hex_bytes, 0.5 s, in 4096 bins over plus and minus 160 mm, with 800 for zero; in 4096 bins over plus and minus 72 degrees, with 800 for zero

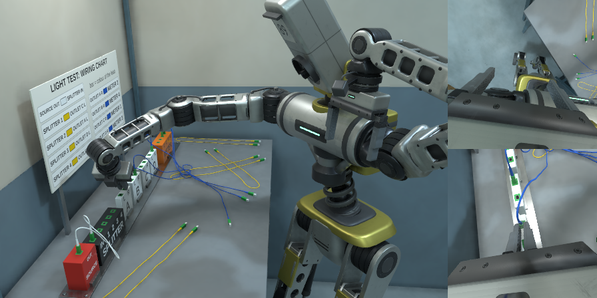R -343 615 1172, 6 82 57, 99 0 -11, 7. L 259 339 809, -10 100 0, -50 -5 86, 110. Base. Camera 726, -1 39 92, 100 3 0

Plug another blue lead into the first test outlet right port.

8038027FA7FD7FC7FEAA8800800800800800800000800800800
